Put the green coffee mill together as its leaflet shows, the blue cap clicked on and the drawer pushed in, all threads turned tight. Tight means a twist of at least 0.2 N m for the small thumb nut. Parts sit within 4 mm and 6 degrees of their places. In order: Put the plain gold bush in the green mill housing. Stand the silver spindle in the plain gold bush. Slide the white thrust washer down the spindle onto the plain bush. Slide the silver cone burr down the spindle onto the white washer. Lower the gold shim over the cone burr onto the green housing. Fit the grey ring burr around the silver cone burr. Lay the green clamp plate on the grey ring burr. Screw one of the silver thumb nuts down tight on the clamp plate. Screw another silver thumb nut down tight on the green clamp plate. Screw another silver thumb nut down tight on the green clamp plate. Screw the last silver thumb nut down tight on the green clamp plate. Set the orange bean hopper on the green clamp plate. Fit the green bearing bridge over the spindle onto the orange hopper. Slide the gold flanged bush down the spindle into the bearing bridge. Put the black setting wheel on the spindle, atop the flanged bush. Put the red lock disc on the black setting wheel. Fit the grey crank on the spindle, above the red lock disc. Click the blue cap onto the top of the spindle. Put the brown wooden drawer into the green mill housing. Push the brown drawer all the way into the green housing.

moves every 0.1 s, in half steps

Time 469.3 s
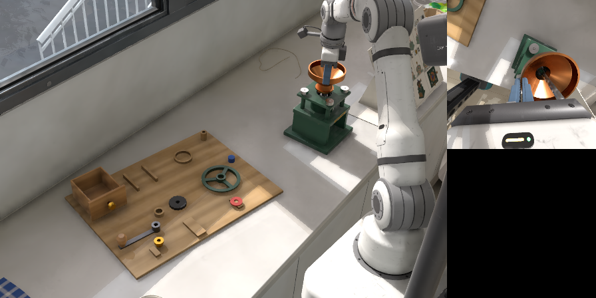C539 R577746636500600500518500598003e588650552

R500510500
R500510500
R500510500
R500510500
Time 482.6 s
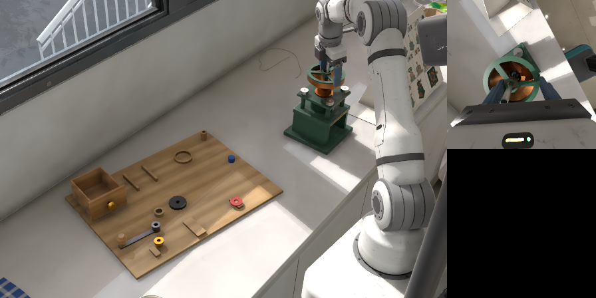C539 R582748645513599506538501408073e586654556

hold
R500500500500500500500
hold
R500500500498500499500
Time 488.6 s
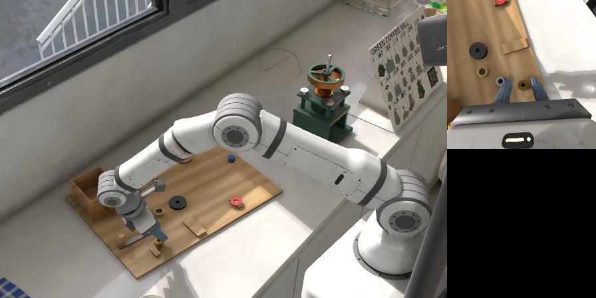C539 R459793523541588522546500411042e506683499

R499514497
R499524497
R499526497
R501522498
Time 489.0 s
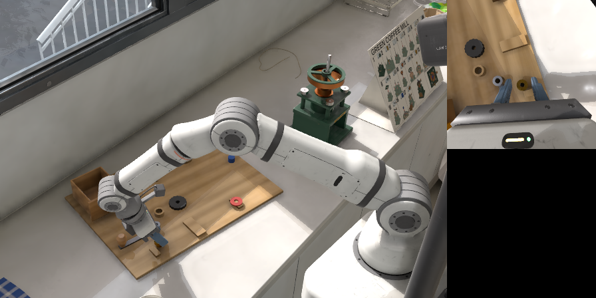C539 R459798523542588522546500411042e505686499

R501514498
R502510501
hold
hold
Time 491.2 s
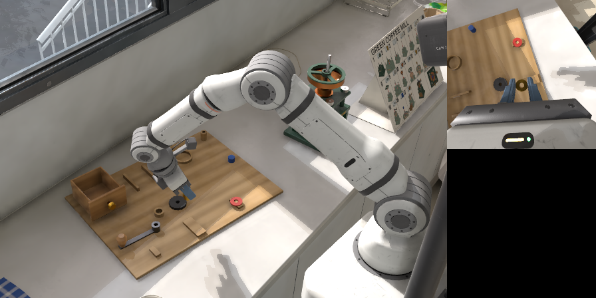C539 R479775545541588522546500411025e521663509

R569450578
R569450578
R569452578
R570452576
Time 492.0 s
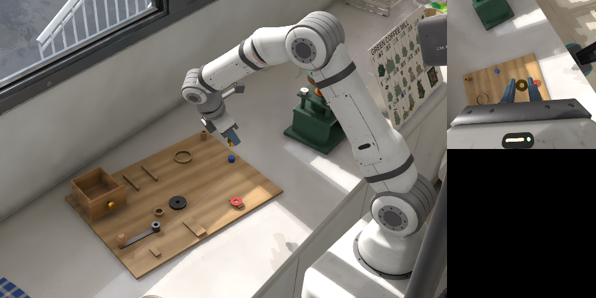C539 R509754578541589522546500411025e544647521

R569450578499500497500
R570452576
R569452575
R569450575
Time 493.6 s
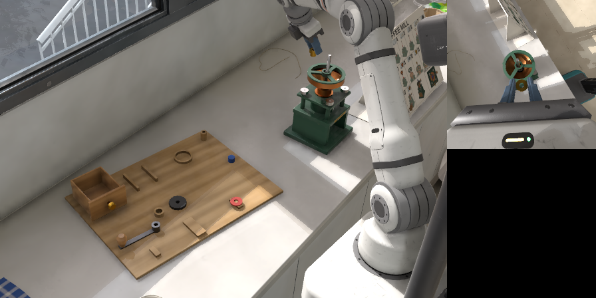C539 R568722643542588521546499411025e574646544

R546510541
R530510525
R516506513
R508504506
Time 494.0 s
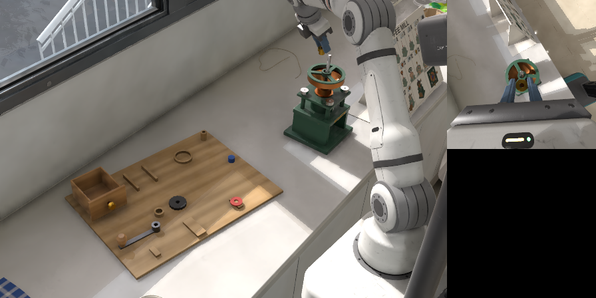C539 R574724648542588522547500411025e577649548

hold
hold
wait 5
R504500502
R507500504
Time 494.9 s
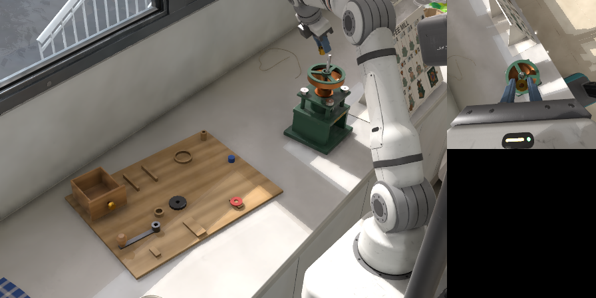C539 R575724648542588522546500411025e577649549

R512500504
R512502504
R512502504
R511502506
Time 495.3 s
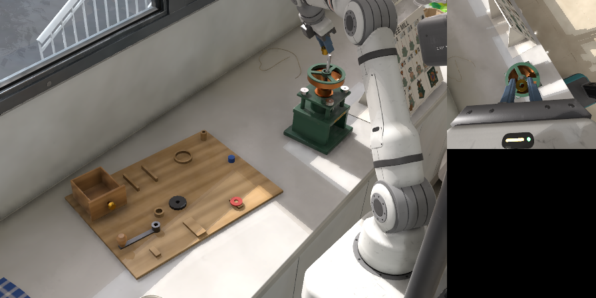C539 R577724649542588522546500411025e578650549

R511502506
R509502505
R509502505
R511500506
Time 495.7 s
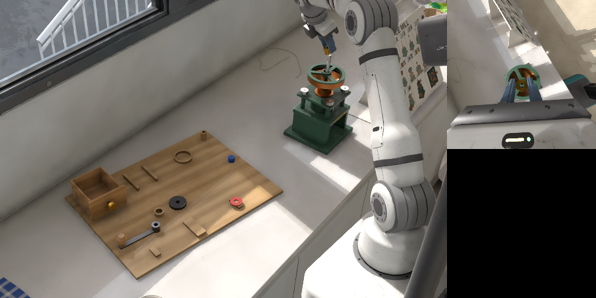C539 R579725650542588522546500411025e578650550

R512502504
R512502504
R510502503
R505506503
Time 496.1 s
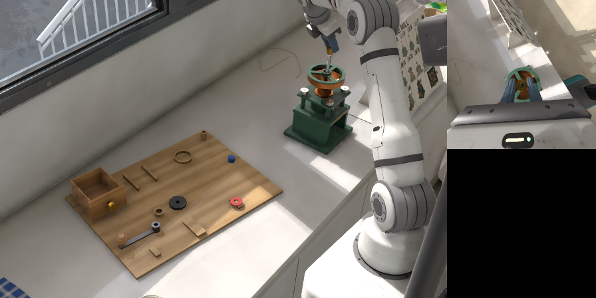C539 R581725651542588522546500411025e579650550

R502510501
R500512500
R498510499
R498510499
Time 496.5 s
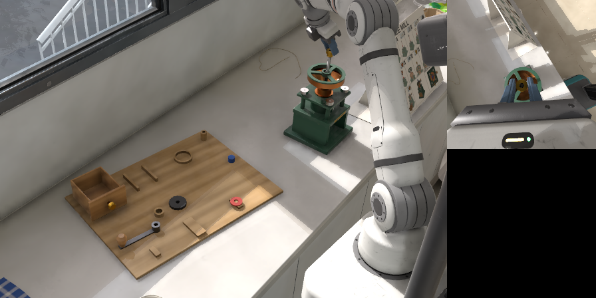C539 R581728651542588522546500411025e579651551

R498510499
R500512500
R500512500
R501510498
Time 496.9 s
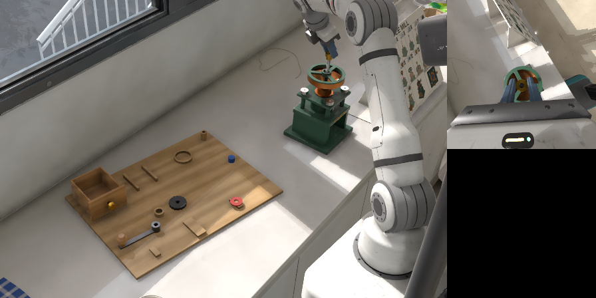C539 R581730651542588522546500411025e579652552

R499510497
R498510499
R500512500
R500512500
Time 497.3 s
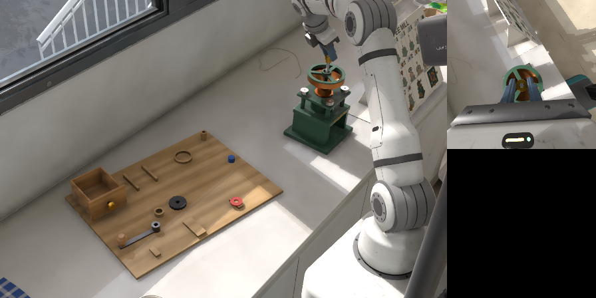C539 R581733651542588522546500411025e579652552

R500512500
R498510499
R498512499
R498512499
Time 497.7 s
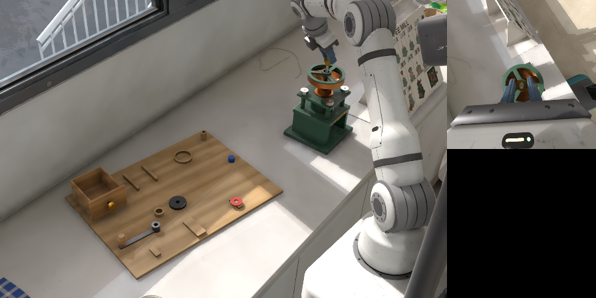C539 R581735651542588522546500411025e578653553

R500512500
R500510500
R500510500
R498510499
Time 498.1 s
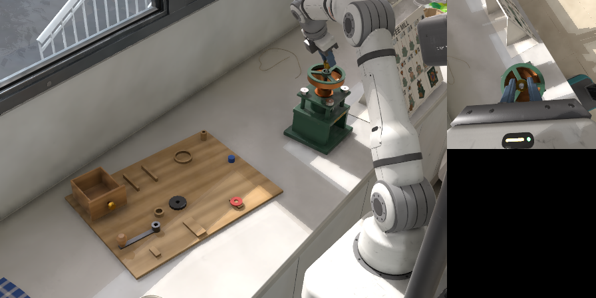C539 R581738651542588522546500411025e578653553

R498510499
R500508500
R501506498
hold
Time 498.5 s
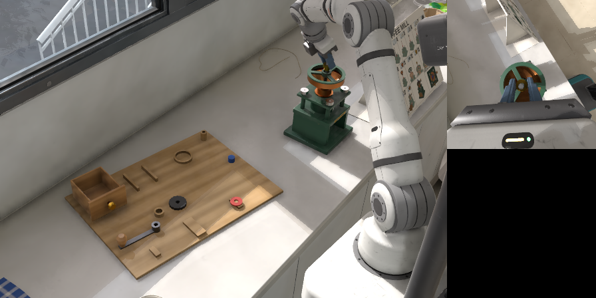C539 R581740651542588522546500411025e578654554

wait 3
R500500500
R501502498
R501506498
R501510498
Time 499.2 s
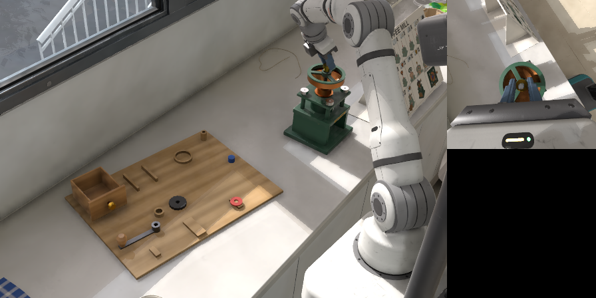C539 R581740650542588522546500411025e578654554

R500512500
R500512500
R500512500
R500512500
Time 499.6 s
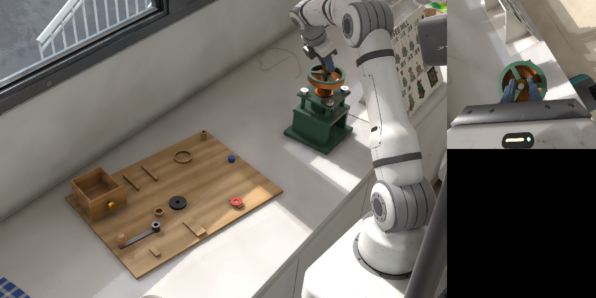C539 R581743651542588522546500411025e578655555

R500510500
hold
R498504499
R500500500
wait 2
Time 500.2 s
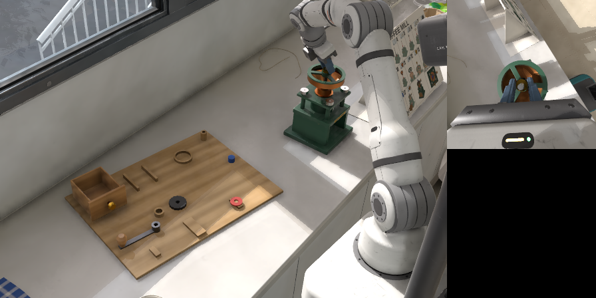C539 R581744651542588522546500411025e578655555

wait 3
R498500499499500502510
R498500499499500502508
hold
hold
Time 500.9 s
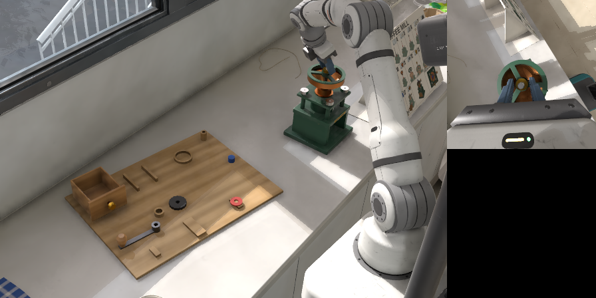C539 R580744650542588522546500411033e578655555

R499494497
R496484495
R484466492
R474442486
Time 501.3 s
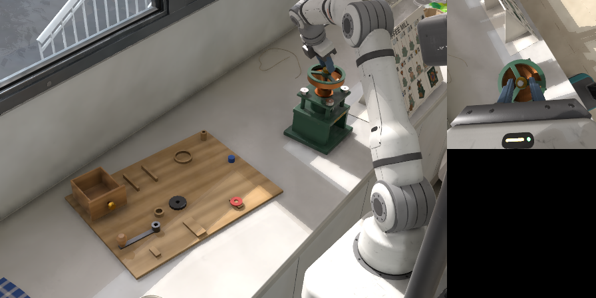C539 R579741650541588521546500411033e578654553

R458428477
R442432464500502500500
R431460452500502500535
R423504441499502502500
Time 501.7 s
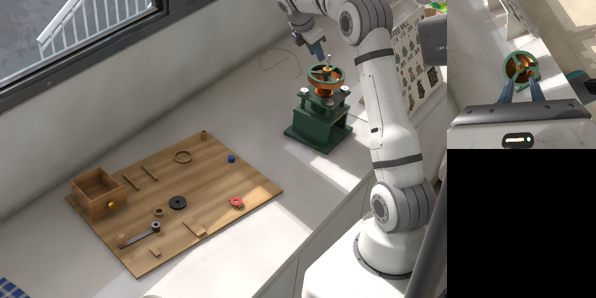C539 R568728643541588522546500411034e574648546

R419536434498504504500
R418548433498504504500
R418548433498504504500
R418548433498502504500
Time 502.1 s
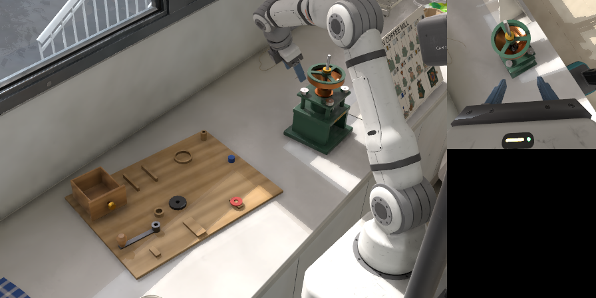C539 R551737629540589520544500410068e567647541

R418548433498502504500
R418550433498504504500
R418548433498504504500
R418548433498502504500
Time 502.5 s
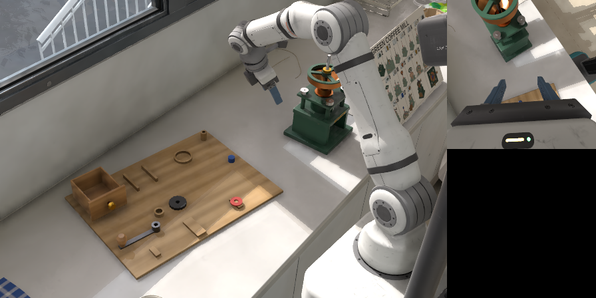C539 R533747615539590518541500409068e558648538

R418548433498502504500
R419548432498504504500
R420548432497504505500
R419548434
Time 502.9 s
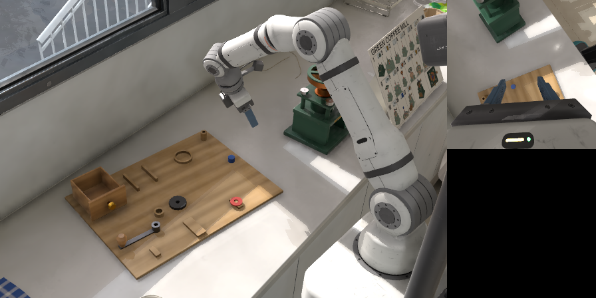C539 R516757601537591516539500408068e548652535

R418548433498502504500
R416550432498504504500
R418548433498504504500
R419548434497504505500
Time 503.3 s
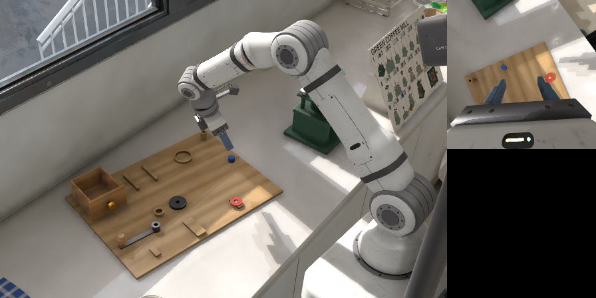C539 R498767587536592514537500407068e537658531

R419548434
R418548433498502504500
R419552434498504504500
R424560439500504504500
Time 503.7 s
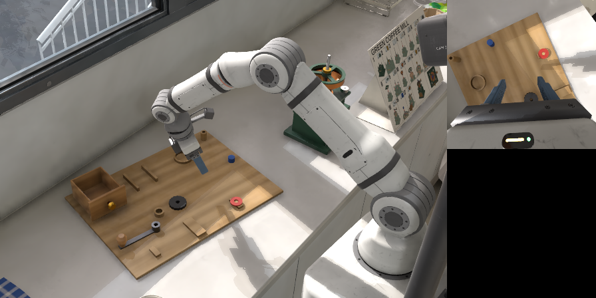C539 R481778573534593512535500406068e526667527

R435568447500502504500
R449572459
R465564472
R479546484
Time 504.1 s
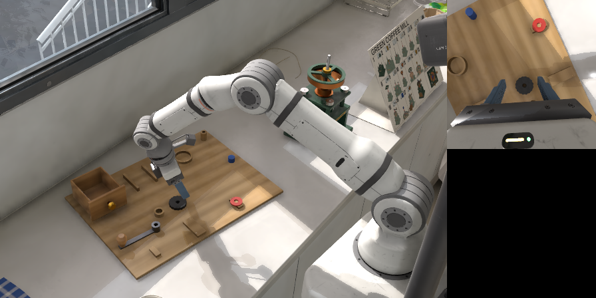C539 R470792564533594512534500406068e516679524

R490528490
R496516495
R499508497
hold
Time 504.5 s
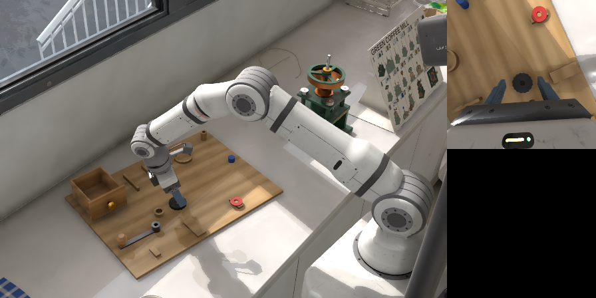C539 R469796562532594512534500406068e514682524

hold
hold
R500500500
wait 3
R500506500
R500516500
